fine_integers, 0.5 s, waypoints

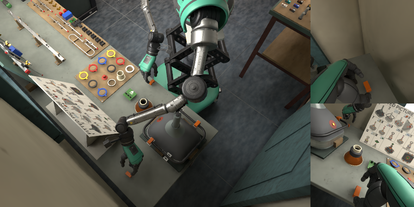R 261 237 50, -17 19 -97, 74 67 0, 26, tips 15 18 124, 15 75 125, 7 43 74, -10 40 66, -21 39 60. L 407 713 59, 33 34 -88, 70 -71 -1, 26, tips 15 -19 124, 15 -76 126, 6 -43 74, -10 -40 66, -22 -39 60. Base. Camera 297 936 1152, -3 -44 -90, -100 9 0
26068,23687,4986,-11686,-26525,-1601,2616,1469,1811,12444,1485,7529,12533,650,4325,7395,-971,4004,6612,-2101,3874,5965,40690,71287,5934,-26602,-10811,-6657,2574,1503,-1864,12444,1516,-7554,12589,577,-4323,7384,-974,-4044,6576,-2165,-3906,5995,0,0,0

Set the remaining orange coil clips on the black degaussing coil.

26137,23763,4968,-11687,-26522,-1614,2650,1479,1790,12445,1440,7511,12532,649,4326,7405,-978,4020,6588,-2074,3873,5962,40276,72877,4764,-26138,-11585,-6663,2558,1514,-1841,12446,1508,-7554,12586,571,-4323,7393,-976,-4013,6534,-2148,-3907,6007,-7,2,-5
